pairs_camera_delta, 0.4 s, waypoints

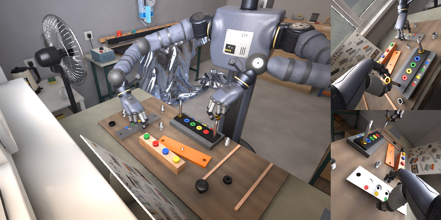R -121 57 904, 3 83 55, 68 39 -62, 67, tips 15 6 125, 24 87 126, 7 88 125, -10 40 66, -21 39 59. L 196 20 751, -1 83 56, 94 -18 28, 18, tips 15 -30 124, 24 -62 125, 6 -63 126, -10 -41 60, -22 -40 55. Base. Camera 596, -1 -82 -57

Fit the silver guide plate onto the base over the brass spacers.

R: position x=+0 y=+7 z=+5 rotation rx=+0.0 ry=+0.0 rz=+0.1 grip=-15 thumb thumb_x=+0 thumb_y=+11 thumb_z=+0 index index_x=+0 index_y=-11 index_z=+0 middle middle_x=+0 middle_y=-12 middle_z=+0 ring ring_x=+0 ring_y=+0 ring_z=+0 little little_x=+0 little_y=+0 little_z=+0 | L: position x=+0 y=+14 z=+9 grip=-15 thumb thumb_x=+0 thumb_y=-4 thumb_z=-1 index index_x=+0 index_y=+1 index_z=+0 middle middle_x=+0 middle_y=+3 middle_z=-1 ring ring_x=+0 ring_y=+0 ring_z=+0 little little_x=+0 little_y=+0 little_z=+0 | base forward=+0 left=+0 turn_left=+0.0
